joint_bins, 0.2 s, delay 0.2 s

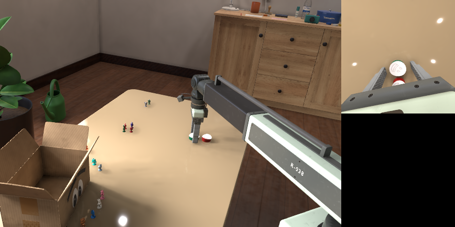R joints 93 270 0 -90 -69, 10 -789 15, 0 0 -100, -41 -91 0, 76. Torso joints 222. Camera 677 272 710, -41 -81 -43, -90 42 7

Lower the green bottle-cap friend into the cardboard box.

128 128 128 128 128 100 128
